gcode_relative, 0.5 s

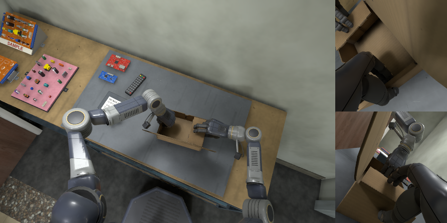R 535 -47 950, -4 57 -82, -7 82 57, 61, tips 15 7 124, 24 82 126, 7 84 126, -10 40 66, -21 39 59. L 517 150 910, 1 28 -96, 1 96 28, 4, tips 14 -33 124, 17 -52 124, 2 -52 123, -10 -43 56, -22 -42 51. Base. Camera 196 -1 1949, 35 14 -93, 37 -93 0

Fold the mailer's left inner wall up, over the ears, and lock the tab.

T1 G91 G1 X0.1 Y0.1 Z-5.4 A-4.9 B-0.2 C0.1 S38.8
T1 M100 (thumb) 0.9 9.2 -0.5
T1 M100 (index) -0.8 -3.3 -0.5
T1 M100 (middle) 0.1 -2.5 -1.1
T1 M100 (ring) 0.1 0.4 -2.7
T1 M100 (little) -0.4 -0.1 -1.9
T2 G91 G1 X0.2 Y0.3 Z-0.2 A0.0 B0.0 C0.0 S0.0
